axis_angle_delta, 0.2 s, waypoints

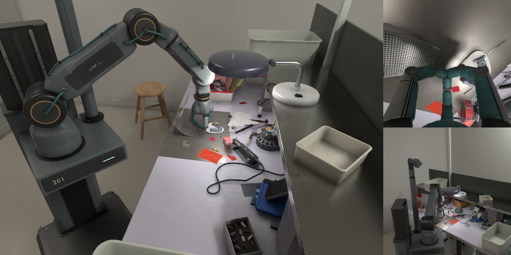R 186 560 19, -1 2 -100, 78 63 1, 0, tips 0 -8 133, 7 4 133, -7 4 132. Camera 903 -74 664, -65 52 -56, 62 78 0

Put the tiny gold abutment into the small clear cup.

position: 2.2 -1.9 1.3; rotation: 0.58 -0.17 -0.80 6.3; gripper: 0.0; thumb: 0.0 0.2 -0.2; index: -0.4 -0.2 -0.2; middle: 0.2 -0.1 -0.2
